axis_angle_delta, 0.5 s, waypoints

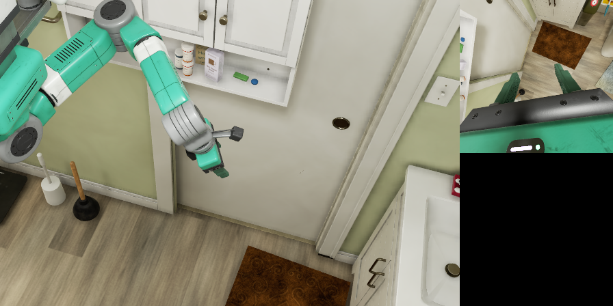R 151 -448 219, 34 -28 -90, -84 -52 -15, 68. Base. Camera -566 -609 1255, 58 11 -81, 28 -96 7

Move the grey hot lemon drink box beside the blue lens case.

position: 17.9 7.1 -7.1; rotation: -0.54 -0.59 0.60 29.1
base: 0.0 0.0 0.0
